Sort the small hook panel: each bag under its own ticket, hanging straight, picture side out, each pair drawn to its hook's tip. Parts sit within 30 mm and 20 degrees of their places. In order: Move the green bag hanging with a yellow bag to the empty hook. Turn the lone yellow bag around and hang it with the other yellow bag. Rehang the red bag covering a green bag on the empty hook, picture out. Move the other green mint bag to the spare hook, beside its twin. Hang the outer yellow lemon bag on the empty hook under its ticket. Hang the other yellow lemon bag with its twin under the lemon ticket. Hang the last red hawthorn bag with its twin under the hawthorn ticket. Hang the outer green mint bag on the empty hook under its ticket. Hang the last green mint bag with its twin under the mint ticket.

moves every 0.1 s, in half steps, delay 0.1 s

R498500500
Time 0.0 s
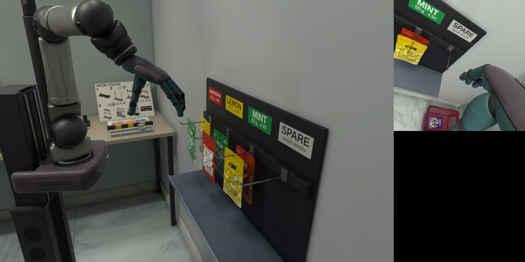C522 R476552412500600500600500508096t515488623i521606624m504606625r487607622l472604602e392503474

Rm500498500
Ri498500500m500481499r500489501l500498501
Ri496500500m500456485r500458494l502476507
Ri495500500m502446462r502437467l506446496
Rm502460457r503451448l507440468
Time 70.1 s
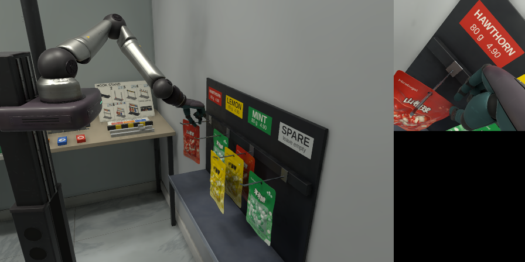C522 R501606536524596509578475557002t515534624i516559625m506544574r490540566l478539559e416508556

R490504492504512502500i500499500m500499500r500499500l501500500
R488500490502512502500t500502499i500498499m500500499r500500499l500500499
R488498492502512502500t500500501i500501500m500500501r500500501l500500501
R486498492502510500500t500500501m500500501
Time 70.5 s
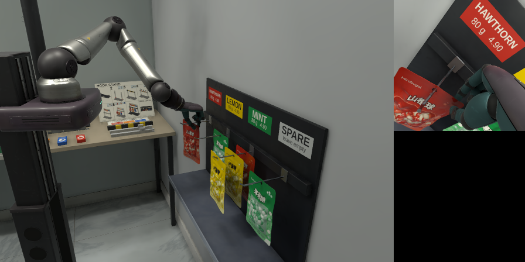C522 R500607536524596510581474553000t515535624i516557625m506543573r490540565l479539559e415508556

R486498494502508500500
R486498492502508500500
R490496494
R494494496
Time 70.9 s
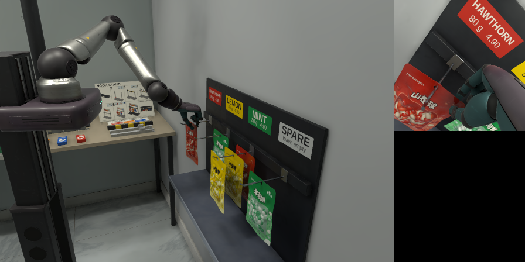C522 R498607535525596509584474548001t515535625i516558625m506544574r490540566l479539559e412507556

R496488496
R498482498t500495500i499505500
R496468502502502500500
R496456508502506500500e474456490
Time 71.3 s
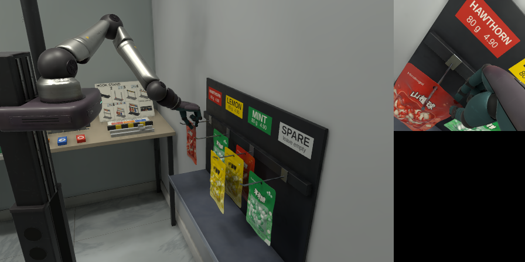C522 R497605535525596509584474547004t515533625i516561625m506544574r490540566l479539559e412505556

R492448520504514502500e456446489
R490450530504520502500
R488458532504520502500
R490470526504516502500
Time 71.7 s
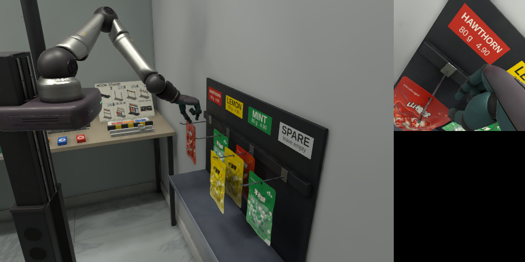C522 R496598538524596509588474540008t515530625i515563625m506544574r490540566l479539559e404496554

R494482514
hold
R498496500500502500500
hold
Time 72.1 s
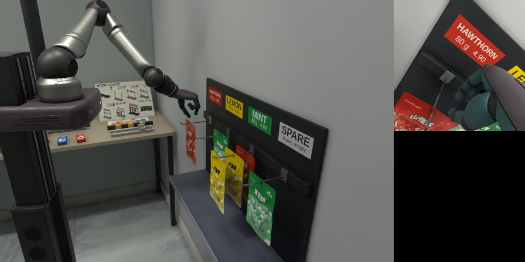C522 R496595541524597509590474535008t515530625i515563625m506544574r490540566l479539559e402493553

hold
hold
hold
hold
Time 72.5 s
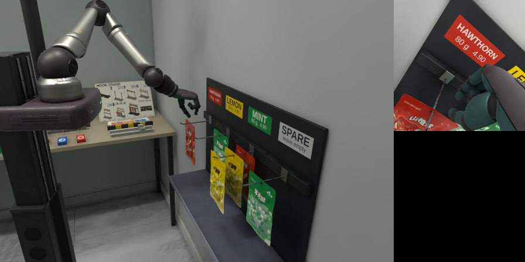C522 R496595541524597509590474534008t515530625i515563625m506544574r490540566l479539559e401493553

hold
hold
hold
R504500490
R514500480502500498500
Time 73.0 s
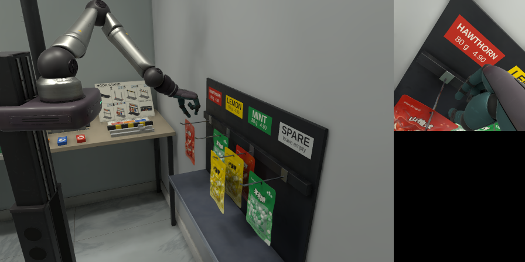C522 R496595541524597509590474535008t515530625i515563625m506544574r490540566l479539559e401493553

R527500464502500496500
R539498447502498494500
R553498429502498494500e572528495
R565498415504498492500
